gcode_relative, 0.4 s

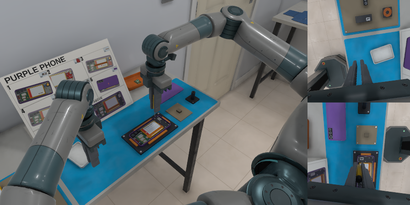R 559 56 931, 0 0 -100, -99 15 0, 14. L 513 372 940, 0 0 -100, 100 -2 0, 13. Base. Camera 83 537 1545, 53 -53 -66, -70 -71 0

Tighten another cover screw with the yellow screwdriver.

T1 G91 G1 X-0.2 Y0.4 Z-0.9 A0.1 B0.1 C48.7 S0.1
